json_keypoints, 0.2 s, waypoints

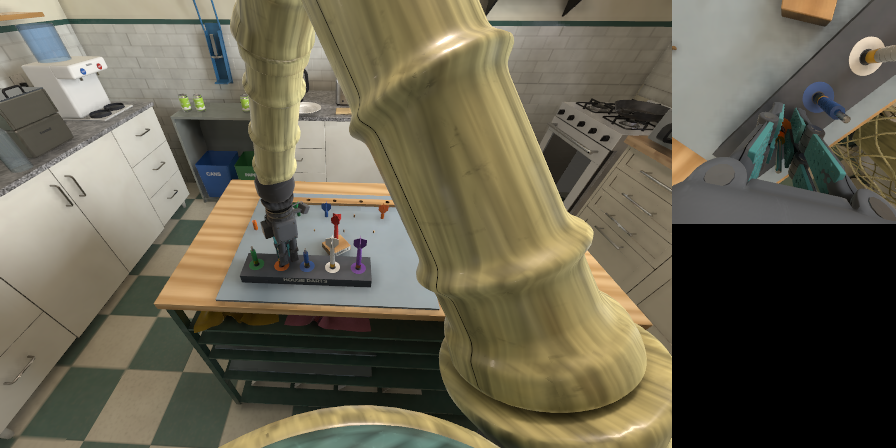R 656 -105 73, -1 0 -100, -100 -9 1, 13. Base. Head -23 41. Camera 128 -33 636, 70 -29 -66, -38 -92 0
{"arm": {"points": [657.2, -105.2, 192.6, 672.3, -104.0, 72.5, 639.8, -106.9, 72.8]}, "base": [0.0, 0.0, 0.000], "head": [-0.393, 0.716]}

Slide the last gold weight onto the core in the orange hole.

{"arm": {"points": [657.6, -105.3, 188.1, 679.6, -103.2, 68.0, 633.9, -107.0, 68.3]}, "base": [0.1, 0.0, 0.000]}
